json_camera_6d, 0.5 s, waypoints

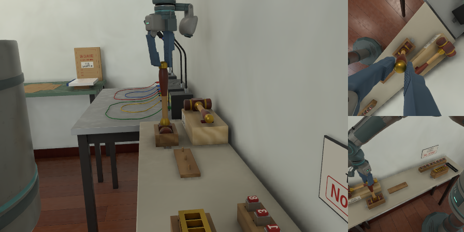R -24 -168 996, 3 97 24, 85 -16 51, 27. Base. Camera 1155, -3 -97 -24
{"arm": {"position": [-0.024, -0.168, 0.996], "rotation": [-0.533, -0.189, 0.825, 0.846, -0.155, 0.511], "gripper": 0.027}, "base": [0.000, 0.000, 0.000]}

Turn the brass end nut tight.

{"arm": {"position": [-0.023, -0.167, 0.994], "rotation": [-0.361, -0.212, 0.908, 0.932, -0.109, 0.345], "gripper": 0.015}, "base": [0.000, 0.000, 0.000]}
